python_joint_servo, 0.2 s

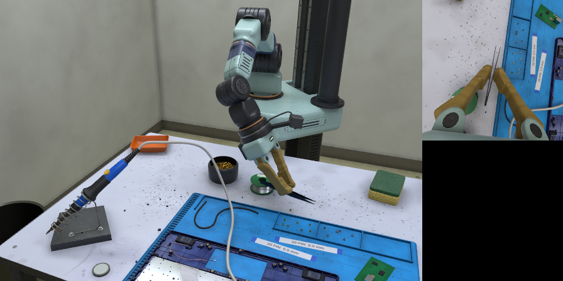R joints -50 49 79 41 54 74, 213 370 50, -35 41 -84, 76 65 0, 6. Torso joints 638. Camera 607 935 486, -34 -83 -44, -92 38 -1
arm.servo_j([-0.875, 0.853, 1.381, 0.721, 0.942, 1.291])
arm.gripper.move(0.006)
torso.move(0.638)

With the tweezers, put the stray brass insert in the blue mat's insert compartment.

arm.servo_j([-0.843, 0.855, 1.346, 0.610, 0.943, 1.377])
arm.gripper.move(0.008)
